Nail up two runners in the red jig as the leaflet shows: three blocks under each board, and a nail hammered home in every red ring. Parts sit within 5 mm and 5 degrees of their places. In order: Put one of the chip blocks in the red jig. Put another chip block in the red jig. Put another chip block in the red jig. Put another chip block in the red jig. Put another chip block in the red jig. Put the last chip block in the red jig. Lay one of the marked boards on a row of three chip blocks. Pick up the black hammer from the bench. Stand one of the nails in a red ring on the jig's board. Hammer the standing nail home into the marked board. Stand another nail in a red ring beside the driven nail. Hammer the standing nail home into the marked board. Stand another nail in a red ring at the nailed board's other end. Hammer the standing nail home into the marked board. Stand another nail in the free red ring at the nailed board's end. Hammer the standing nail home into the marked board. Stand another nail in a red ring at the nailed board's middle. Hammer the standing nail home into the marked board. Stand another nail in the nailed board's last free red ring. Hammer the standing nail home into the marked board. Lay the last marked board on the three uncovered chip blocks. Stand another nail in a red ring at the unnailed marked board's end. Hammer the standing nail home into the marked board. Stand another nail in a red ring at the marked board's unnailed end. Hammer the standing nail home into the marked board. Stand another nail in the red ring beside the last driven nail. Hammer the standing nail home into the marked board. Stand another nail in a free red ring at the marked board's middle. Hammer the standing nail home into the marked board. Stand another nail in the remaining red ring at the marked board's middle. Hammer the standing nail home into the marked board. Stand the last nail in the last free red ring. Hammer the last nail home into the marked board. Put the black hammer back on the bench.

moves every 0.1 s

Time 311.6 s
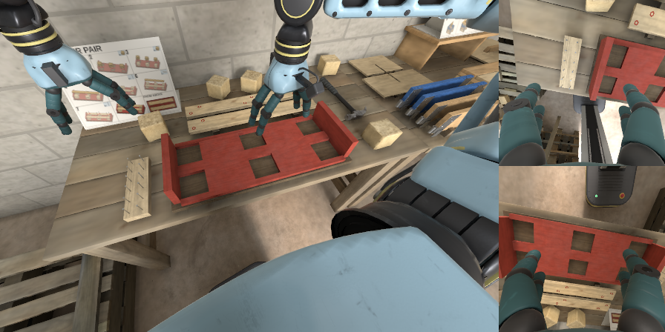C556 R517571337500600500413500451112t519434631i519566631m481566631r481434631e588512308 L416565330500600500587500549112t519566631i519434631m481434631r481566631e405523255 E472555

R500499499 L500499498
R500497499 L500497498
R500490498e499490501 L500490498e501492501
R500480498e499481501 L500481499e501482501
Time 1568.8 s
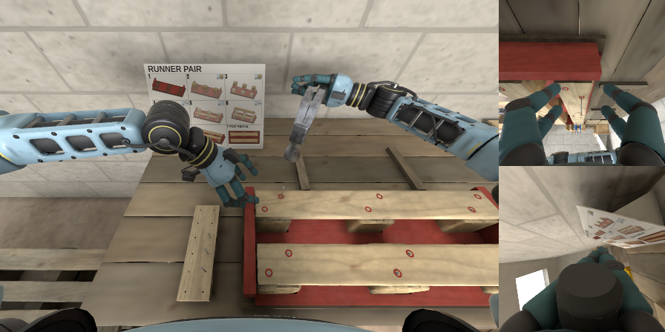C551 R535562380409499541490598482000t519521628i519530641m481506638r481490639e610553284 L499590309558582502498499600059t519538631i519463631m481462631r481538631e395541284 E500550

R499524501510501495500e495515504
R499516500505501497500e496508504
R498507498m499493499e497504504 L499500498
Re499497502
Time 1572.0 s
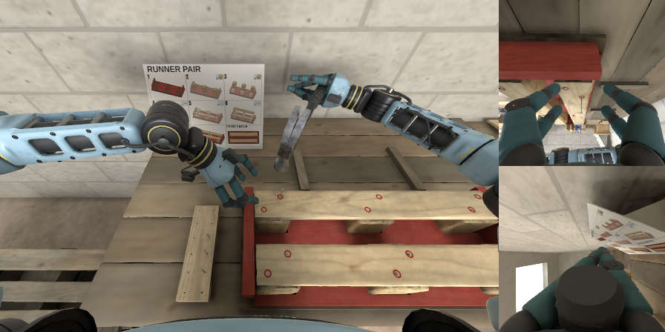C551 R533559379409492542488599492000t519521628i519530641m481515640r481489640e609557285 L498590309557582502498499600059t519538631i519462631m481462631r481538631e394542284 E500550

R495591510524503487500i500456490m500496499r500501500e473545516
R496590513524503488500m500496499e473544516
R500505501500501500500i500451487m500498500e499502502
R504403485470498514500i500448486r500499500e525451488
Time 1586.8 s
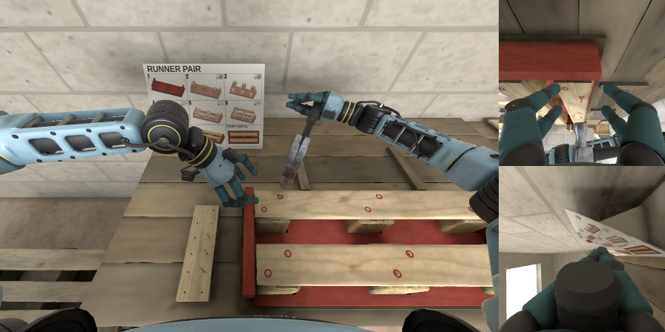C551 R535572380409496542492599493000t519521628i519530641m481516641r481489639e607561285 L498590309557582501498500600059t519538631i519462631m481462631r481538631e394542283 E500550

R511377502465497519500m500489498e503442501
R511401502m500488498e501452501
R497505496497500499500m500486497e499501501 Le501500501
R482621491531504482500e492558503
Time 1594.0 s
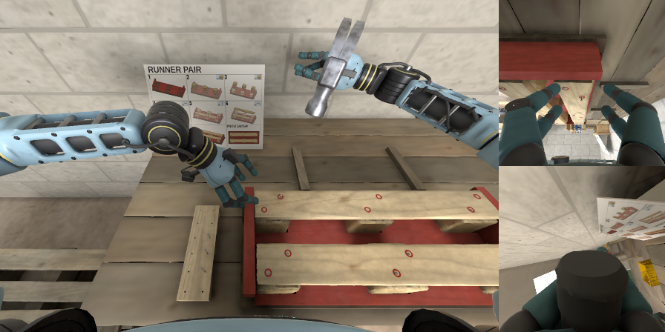C551 R536547381409492541479594472000t519521628i519530641m481516640r481489640e609549285 L499590309557582502498500600059t519538631i519462631m481462631r481538631e394542284 E500550

R483616489532504482500i500455489e493557502
R475676487552506473500i500452488m500496499e478590504
R482621489537505482500i500448486e481562502
R500496497498501501500i500446485m500495499e501497501
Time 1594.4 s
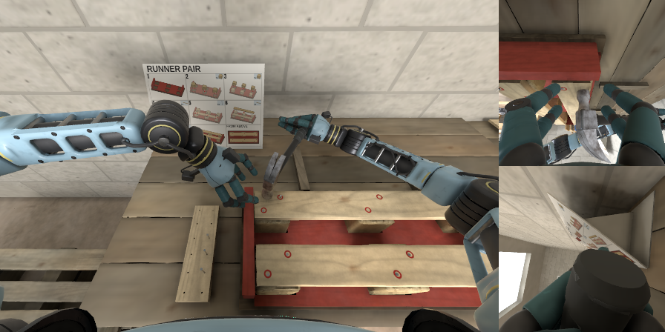C551 R530592377410493542499599516000t519522628i519532641m481510640r481488640e604571284 L498590309557582501498500600059t519538631i519462631m481462631r481538631e394542282 E500550

R516381505463497517500i500444483e518438499
R525323510446495525500i500442482e515410500 Le501502501
R518375505460496519500i500449486m500497500e506439501
R499497496496500501500i500455489m500494499e500496501
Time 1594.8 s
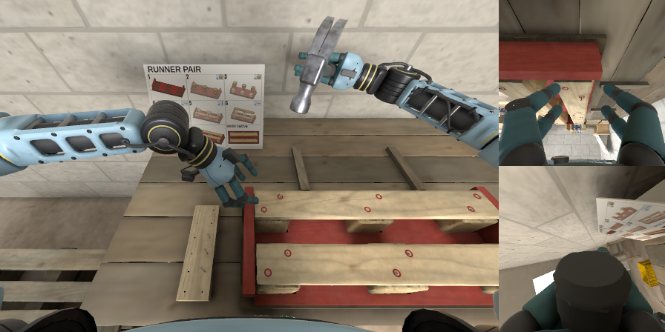C551 R536546380409493541479593470000t519522628i519531641m481516641r481489640e609549285 L499590309557582502498499600059t519538631i519462631m481462631r481538631e394543284 E500550

R483615489532503483500i500452488m500493499e492557502 Le501497500
R474675487552505474500i500449486m500494499e477590504
R483620489537504482500i500447485m500497499e480565503
R500497497498502501500i500445484e502499499
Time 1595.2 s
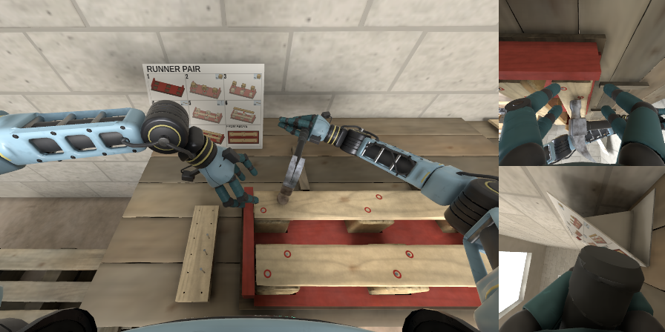C551 R530592376409493541499599515000t519522628i519532641m481511640r481487640e603571284 L498590309557582501498500600059t519538631i519462631m481462631r481538631e394542282 E500550

R515382506464499516500i500443482e520438496
R524322510447497525500i500442482e516410498 Le501499501
R517375506462497518500i500444482m500494499e507437498
R500497496496500500500i500461493m500491499e500499499
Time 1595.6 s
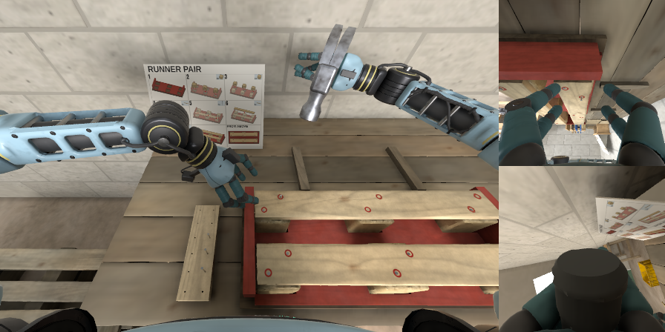C551 R536546380409493541479593470000t519521628i519531641m481512640r481489640e610549284 L499590309558582502498500600059t519538631i519462631m481462631r481538631e395541284 E500550

R483615489532503483500i500457491e492557502
R475675487552506474500i500454489e477590505
R482620489537505482500i500450488m500500501e481563502
R499495497498502500500i500448487m500498500e502499500
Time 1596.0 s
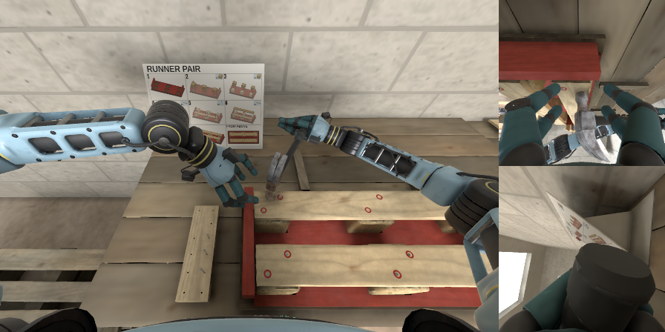C551 R530592376410492542499599515000t519523627i519532641m481511640r481488640e604571284 L498590309557582501498500600059t519538631i519462631m481462631r481538631e394541282 E500550

R515381505464498516500i500446485m500499500e519439498
R525323510447495525500i500444484e516409499 Le502500501
R518375505460496519500i500454490e506435501
R500497497495500500500i500458491e500496501 Le501502501
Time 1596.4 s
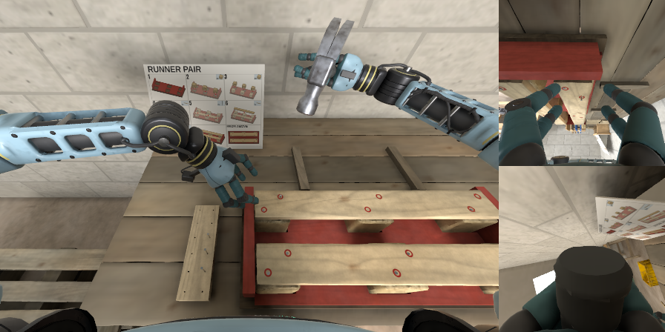C551 R536547380409493541479593470000t519522627i519532641m481514640r481489640e610549284 L499590309557582502498500600059t519538631i519462631m481462631r481538631e395541284 E500550

R483614490532504483500i500456490m500491498e492556503
R474675487552506474500i500453489m500495499e477591505
R483620488537505482500i500450488m500499500e481564503
R500496497498501501500i500450488m500499500e501501500
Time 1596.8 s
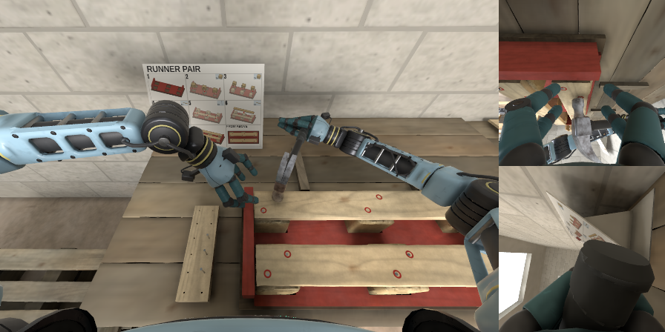C551 R530592376410493542499599514000t519523627i519533641m481510640r481487640e604571284 L498590309557582501498500600059t519538631i519462631m481462631r481538631e394541282 E500550

R516381505464498516500i500445485e519438499
R525323510448496525500e516411499 Le501502501
R517375505461497519500i500450487m500497500e507437500
R500497496496500500500i500458491m500493499e500498500
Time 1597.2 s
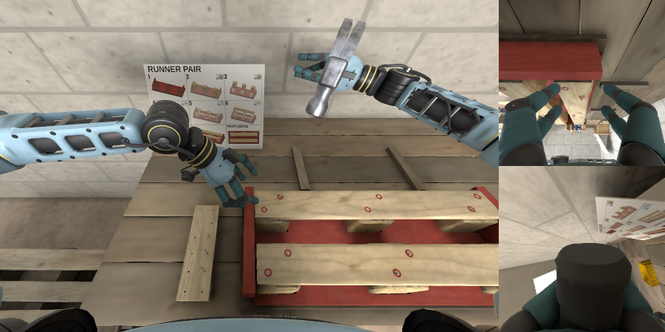C551 R536548380409492541479594472000t519522628i519531641m481516641r481489640e610549284 L498590309557582502498500600059t519538631i519462631m481462631r481538631e394541283 E500550

R482615490532504482500i500456490m500495499e492557502
R474675487552506474500i500452489m500495499e477590505
R482620489537505482500i500449487e481564502
R500496497498501501500i500447486e502499498
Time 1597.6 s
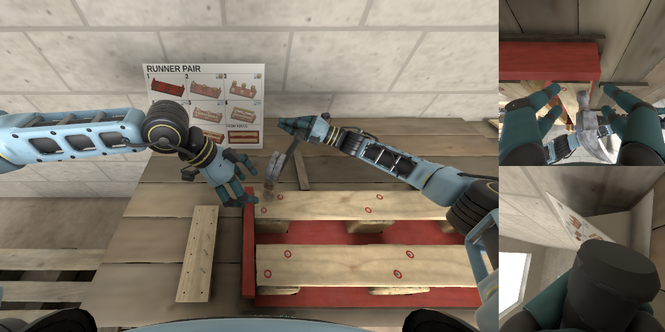C551 R529592376410493542499599515000t519523627i519533641m481511640r481488640e604571284 L498590309557582501498500600059t519538631i519462631m481462631r481538631e394541282 E500550

R512425502475499510500i500445485m500498500e515459499
R514443503476499507500i500443483e511465501
R509490502486499502500i500441481e500486505
R504511503i500439480m500495499
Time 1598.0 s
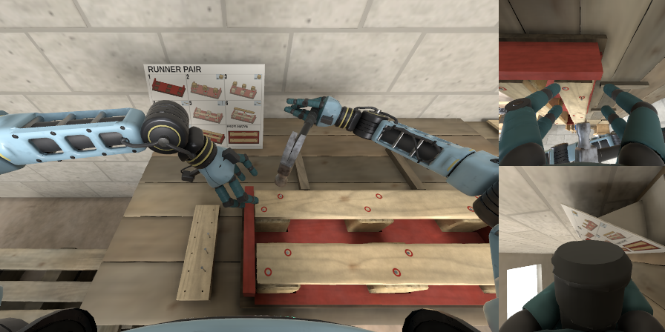C551 R534577378409496542492599493000t519522628i519531641m481517641r481489640e608562284 L498590309557582502498500600059t519538631i519462631m481462631r481538631e394541284 E500550

R501506502497500499500i500439479
Ri500439478m500492499
R499497497495500500500m500491498
Ri500439478m500489498
